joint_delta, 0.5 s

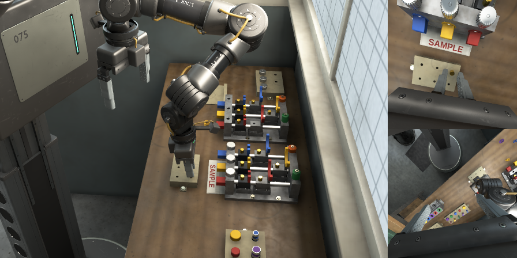R joints 134 -5 -96 119 -57 33 -138, 312 42 406, 0 0 -100, 0 100 0, 110. L joints 81 23 -122 125 -70 -32 39, 366 207 56, 11 7 -99, 47 -88 -1, 24. Torso joints 874. Base. Camera 875 -576 964, -42 65 -63, 84 54 0

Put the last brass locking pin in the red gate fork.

R500499500499500500500500 L481504498480513486476500 B500500500
